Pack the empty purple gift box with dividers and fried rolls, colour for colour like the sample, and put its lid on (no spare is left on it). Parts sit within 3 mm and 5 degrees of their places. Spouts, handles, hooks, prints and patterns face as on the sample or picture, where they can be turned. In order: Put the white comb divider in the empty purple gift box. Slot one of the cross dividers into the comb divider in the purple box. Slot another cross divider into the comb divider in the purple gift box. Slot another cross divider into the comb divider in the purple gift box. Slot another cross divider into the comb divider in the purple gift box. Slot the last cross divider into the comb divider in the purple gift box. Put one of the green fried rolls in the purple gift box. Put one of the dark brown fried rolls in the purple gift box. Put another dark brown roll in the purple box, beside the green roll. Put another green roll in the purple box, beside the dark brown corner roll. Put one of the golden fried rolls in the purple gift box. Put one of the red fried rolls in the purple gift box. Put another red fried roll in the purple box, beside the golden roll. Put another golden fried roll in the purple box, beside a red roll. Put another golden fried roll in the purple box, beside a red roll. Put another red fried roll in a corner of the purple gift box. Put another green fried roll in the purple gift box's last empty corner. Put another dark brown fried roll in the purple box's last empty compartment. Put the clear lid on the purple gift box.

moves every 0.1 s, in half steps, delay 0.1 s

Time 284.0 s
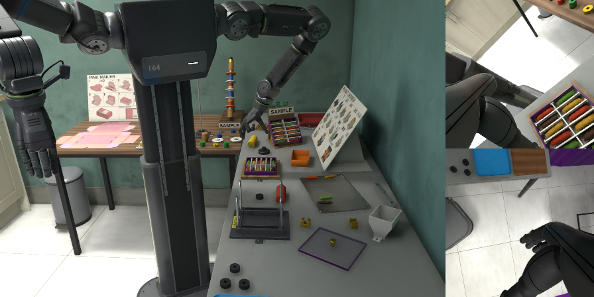C522 R408567425464571560537571439081t513490603i518589604m503590605r489590602l476588586e372486463 L528634615520598498597480490080t513510603i520411604m505411605r492466555l482467550e579526590

L517500473500486500500t500486501i500512501m500513500
L533502450499474502500t500489500i500512500m500513500
L545502429496466503500t500489500i500511500m500512501
L555502414496460503500t499494500i500511500m500511500
L558502409496458503500t500495500i500504500m500505500
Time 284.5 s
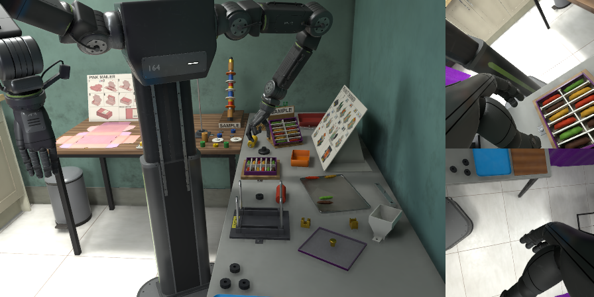C522 R408567425464571560537571439081t513490603i518589604m503590605r489590602l476588586e372486463 L534634605519598500598481506049t513491605i520428606m505429605r492466555l482467550e580523588

L558502409496456503500i500504500m500503500
L556502408494456503500t500496500i500501500m500501500l500500499
L556502408494454503500t499500500l500501500
L553502406495454504500t500498500i500502500m500502500l500500499
L554502404496454503500t500501500m500501500l500500501
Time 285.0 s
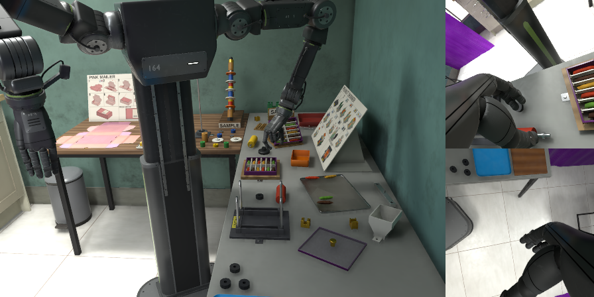C522 R408567425464571560537571439081t513490603i518589604m503590605r489590602l476588586e372486463 L547635584517599503591484538041t512487605i520433606m505434605r492466555l482468550e582517585

L551502405496456503500
L549502404494456503500
L548502403494456503500
L546502402494456503500
L544502401496456503500
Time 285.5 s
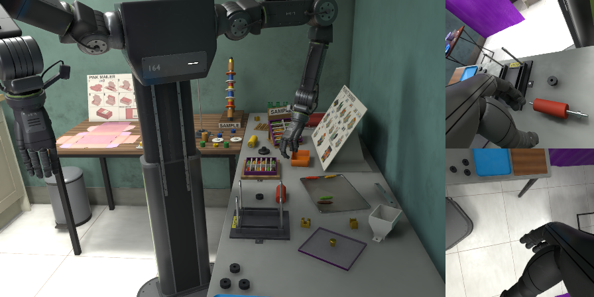C522 R408567425464571560537571439081t513490603i518589604m503590605r489590602l476588586e372486463 L558636562513599505573488567040t512487605i520435606m505435605r492466555l482467551e582517583

L542502400495456502500
L541502399495456502500
L538502400494456503500
L538502400495456504500
L537502397495456502500
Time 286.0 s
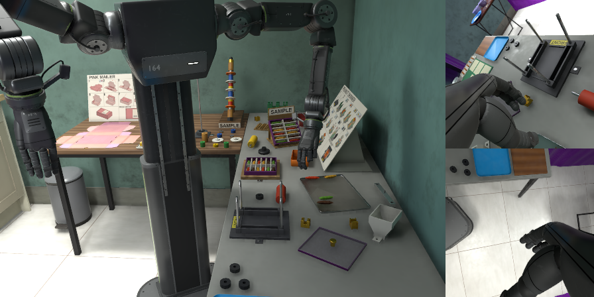C522 R408567425464571560537571439081t513490603i518589604m503590605r489590602l476588586e372486463 L567636540508600505547492588040t512487605i520435606m505435605r492466555l482467551e582521583

L535502393495456502500e488562514
L532502394495456502500e479576525
L532502399496454503500e469592531
L532500399495454502500e461606524
L531500396495456502500e453620510
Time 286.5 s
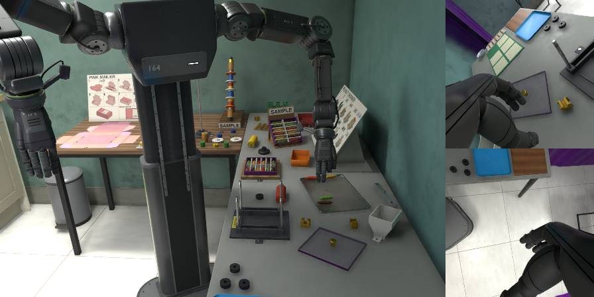C522 R408567425464571560537571439081t513490603i518589604m503590605r489590602l476588586e372486463 L574637516504600505515495599040t512487605i520435606m505435605r492466555l482467551e579535586

L526502396495456502500e449624492
L523502394495456502500
L523502394495456502500
L522502395495458502500
L518500411495466502500
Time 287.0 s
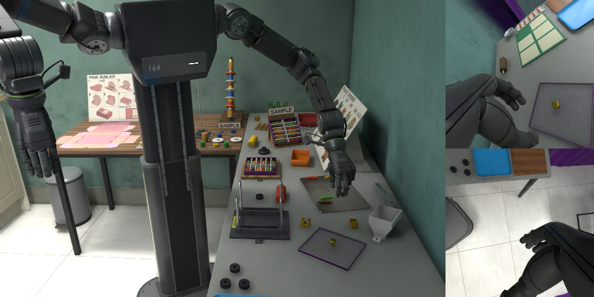C522 R408567425464571560537571439081t513490603i518589604m503590605r489590602l476588586e372486463 L580637493500600502482498598040t512487605i520435606m505435605r492466555l482467551e569560584

L512500433496474500500
L504500463498484499500
L502500485
hold
hold
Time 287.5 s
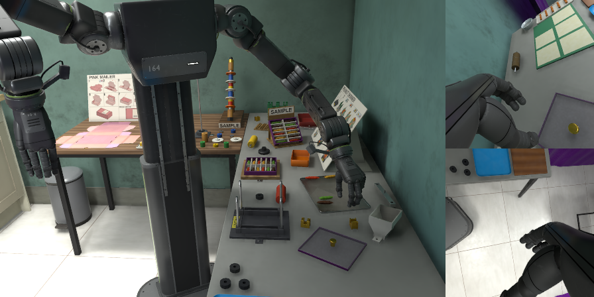C522 R408568425464571560537571439081t513490603i518589604m503590605r489590602l476588586e371486463 L582638482499600500466499594040t512487605i520435606m505435605r492466555l482467551e563571574

hold
hold
B492500504
B478500511
B466500517
B466500517
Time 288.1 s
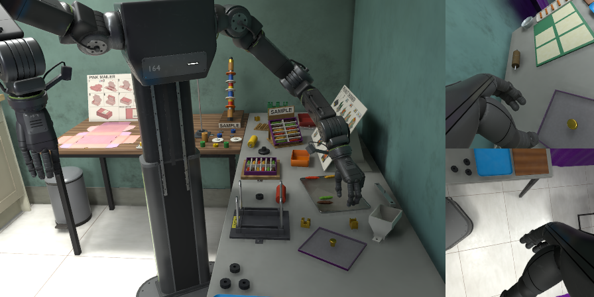C522 R409568428462570560538571441081t513490603i518589604m503590605r489590602l476588586e371485469 L582638488499600501465499594040t512487605i520435606m505435605r492466555l482467551e560571585

B477500511
hold
hold
hold
hold
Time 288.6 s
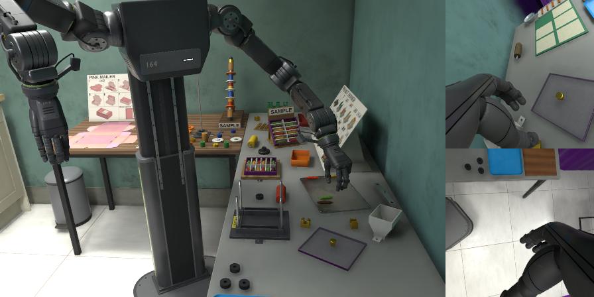C522 R409567436461571559540571441081t513490603i518589604m503590605r489590602l476588586e371486472 L580638500500600500462500593040t512487605i520435606m505435605r492466555l482467551e557572591

hold
hold
hold
hold
hold
